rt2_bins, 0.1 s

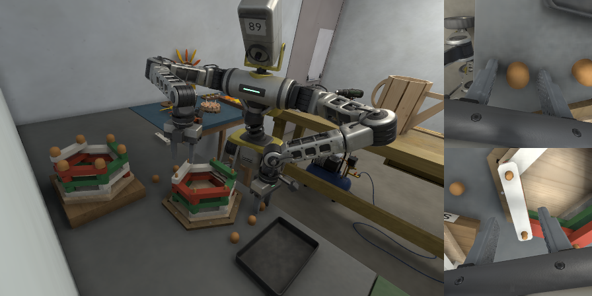R 473 -53 160, 0 0 -100, -28 96 0, 50. L 363 213 12, 0 0 -100, 97 -26 0, 50. Base. Camera 956 367 553, -76 -43 -48, -53 84 9

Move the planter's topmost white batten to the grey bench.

0 128 128 122 128 128 128 140 128 128 128 128 128 128 139 128 128 128
